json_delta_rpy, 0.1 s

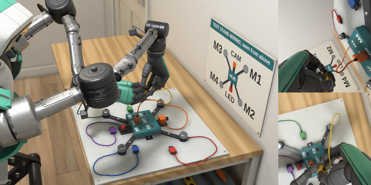R 550 21 144, -54 -36 -76, 64 40 -65, 14, tips 15 32 125, 24 63 126, 6 60 126, -10 40 66, -22 39 60. L 536 15 139, 83 47 -29, -49 87 1, 7, tips 15 -32 124, 15 -63 126, 6 -45 63, -10 -43 56, -22 -42 51. Base. Camera 211 -981 779, 26 82 -52, 95 -31 0

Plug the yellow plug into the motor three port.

{"right": {"grip": 0.00, "thumb": {"thumb_x": 0.0, "thumb_y": 1.2, "thumb_z": 0.0}, "index": {"index_x": 0.0, "index_y": -1.3, "index_z": -0.1}, "middle": {"middle_x": 0.0, "middle_y": -1.5, "middle_z": 0.0}}, "left": {"grip": 0.00}}
